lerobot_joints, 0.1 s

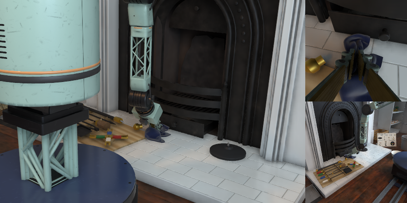R joints -15 109 71 0 -46 -170, 891 232 83, 70 19 -69, 14 -98 -12, 9. Torso joints 10. Base. Camera -619 -771 794, 79 54 -30, 57 -82 3
{"j1.pos": -15.1, "j2.pos": 109.0, "j3.pos": 70.9, "j4.pos": 0.2, "j5.pos": -46.5, "j6.pos": -170.3, "grip.pos": 5, "t1.pos": 9.5, "forward.pos": 0.0, "left.pos": 0.0, "turn_left.pos": 0.0}

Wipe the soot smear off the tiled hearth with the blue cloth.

{"j1.pos": -12.1, "j2.pos": 109.5, "j3.pos": 70.7, "j4.pos": 0.1, "j5.pos": -45.7, "j6.pos": -170.4, "grip.pos": 3, "t1.pos": 9.0, "forward.pos": 0.1, "left.pos": 0.0, "turn_left.pos": 0.0}
